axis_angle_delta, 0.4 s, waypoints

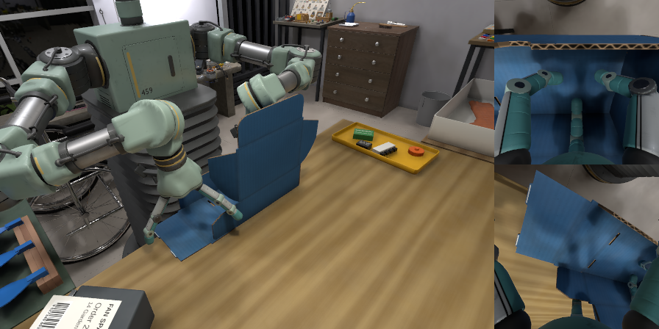R 461 -164 37, 1 15 -99, 5 99 15, 142, tips 0 -107 129, 93 54 130, -93 54 131. L 470 41 15, -1 1 -100, -46 89 1, 49, tips 0 37 145, 26 -15 144, -26 -15 144. Base. Camera 904 -401 485, -61 56 -56, 70 71 -5

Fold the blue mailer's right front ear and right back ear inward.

right position: 0.1 0.0 -0.1; thumb: 0.0 0.1 0.0; index: -3.2 -1.9 1.9; middle: 1.2 -0.7 0.9
left position: -0.1 0.0 -1.0; rotation: -0.93 -0.14 -0.34 0.7; gripper: 6.0; thumb: 0.0 0.1 0.1; index: 0.6 -0.4 0.2; middle: -0.6 -0.4 0.2
base: 0.0 0.0 0.0
